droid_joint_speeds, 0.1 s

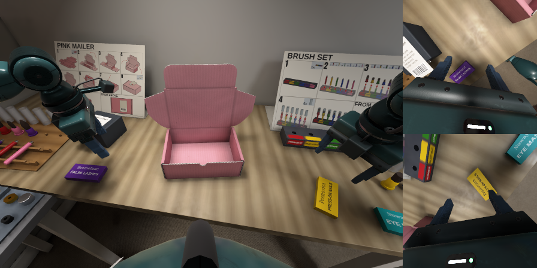R joints 90 80 -79 132 -94 97 -68, 355 -331 907, 17 -10 -98, -87 -48 -11, 83. L joints 94 65 -85 115 93 -89 -14, 430 269 908, 14 -8 -99, -90 -44 -9, 80. Torso joints 284. Base. Head 0 42. Camera 113 -1 1219, 74 0 -67, -1 -100 0

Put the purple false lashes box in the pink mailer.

[-0.02, 0.55, 0.04, -0.06, 0.18, -0.02, 0.08, 0.25, 0.18, 0.16, -0.20, -0.16, 0.12, -0.18, -1.02, 0.28, 0.002, 0.000, 0.000, 0.00, 0.00, 0.00]
